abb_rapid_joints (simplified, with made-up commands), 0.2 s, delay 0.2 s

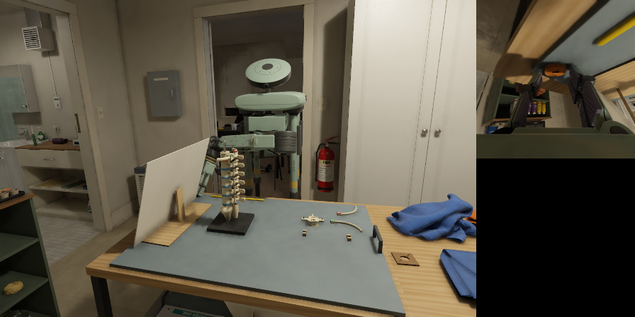R joints -29 105 82 140 107 78 110, 556 -285 897, 45 -31 -84, 70 70 12, 49. Torso joints 620. Base. Camera 1683 259 1355, -93 -27 -24, -27 96 -4
MoveAbsJ [-28.8,104.9,82.3,140.2,107.4,77.6,109.8], v10, fine, tool0;
g_MoveTo 48.8;
Set_torso [620.5];
Set_base [0.0,0.0,0.0];

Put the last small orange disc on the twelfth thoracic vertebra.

MoveAbsJ [-28.4,105.2,82.6,140.4,107.6,77.8,109.5], v10, fine, tool0;
g_MoveTo 28.8;
